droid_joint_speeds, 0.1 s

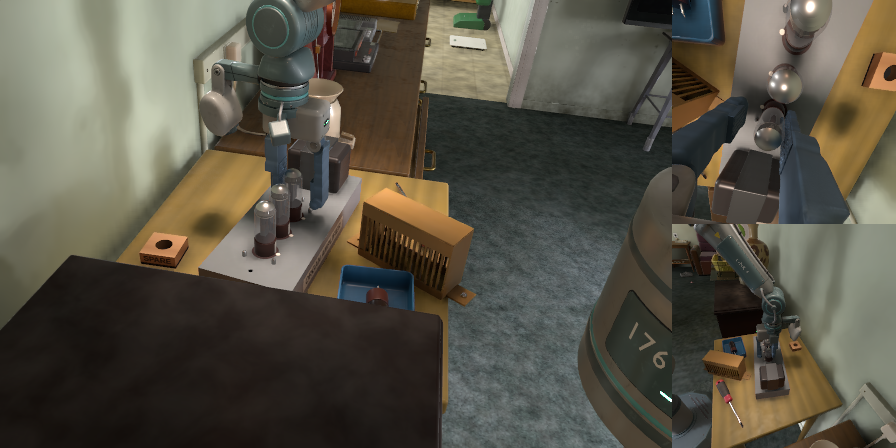R joints 48 52 91 0 37 83, 439 -447 86, 0 0 -100, 76 -65 0, 45. Torso joints 265. Base. Camera 672 227 519, -36 -75 -56, -92 39 7

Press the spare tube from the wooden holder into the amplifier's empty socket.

[0.00, -0.04, -0.02, 0.00, 0.05, 0.00, 0.50, 0.000, 0.000, 0.000, 0.00]
